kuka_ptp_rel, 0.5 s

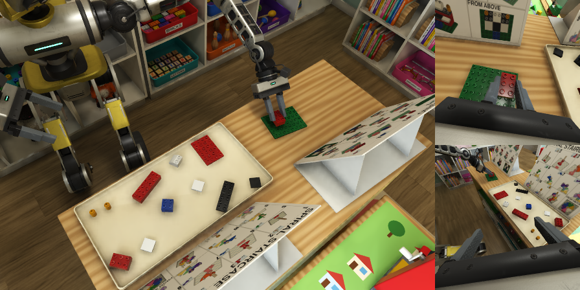R joints 56 33 -25 134 -98 88 -1, 362 -43 238, 31 76 -57, 95 -25 19, 110. L joints 18 101 -42 88 -57 22 -28, 461 583 52, 73 -1 -69, -2 -100 -1, 30. Torso joints 268. Camera 973 78 902, -48 27 -83, 44 90 4

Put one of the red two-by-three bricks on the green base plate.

L: PTP_REL {A1 -2.96, A2 -4.69, A3 6.52, A4 -3.04, A5 -7.72, A6 2.49, A7 5.11}
L: GRIP(0.0)
